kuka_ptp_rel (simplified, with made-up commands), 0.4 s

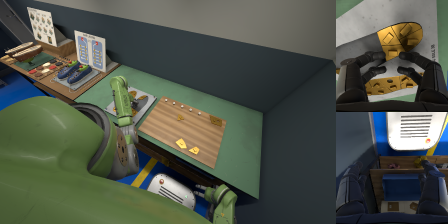R joints -5 -40 -1 126 148 102 63, 189 -187 686, 0 0 -100, 0 100 0, 126, tips 18 -74 147, 18 74 147, -18 74 147, -18 -74 147. L joints 43 9 35 69 125 141 57, 429 523 849, 4 3 -100, -90 43 -2, 25, tips 19 20 131, 18 -20 131, -18 -20 130, -18 20 131. Torso joints 696. Base. Head 27 54. Camera 96 35 1533, 52 26 -81, 46 -89 0

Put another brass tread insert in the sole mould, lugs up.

L: PTP_REL {A1 -6.75, A2 -5.95, A3 7.34, A4 1.31, A5 -3.92, A6 5.61, A7 -12.51}
L: GRIP(27.3)
L: SET_thumb({thumb_x 0.0, thumb_y 1.2, thumb_z 0.0})
L: SET_ring({ring_x 0.0, ring_y 1.7, ring_z 0.1})
